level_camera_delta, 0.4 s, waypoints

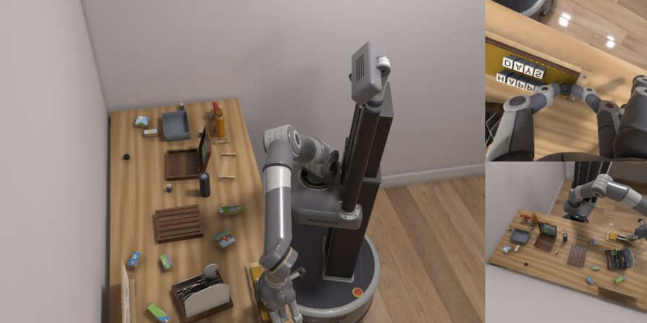R 102 1383 753, 0 100 0, 48 0 -87, 18, tips 0 -23 175, 30 120 161, 0 19 177, -30 119 162. Base. Camera 1433, 1 71 71, 100 -1 0

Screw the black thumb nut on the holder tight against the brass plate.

R499499500499593500485t500517494i500489509m500474488r500489509 B500500500
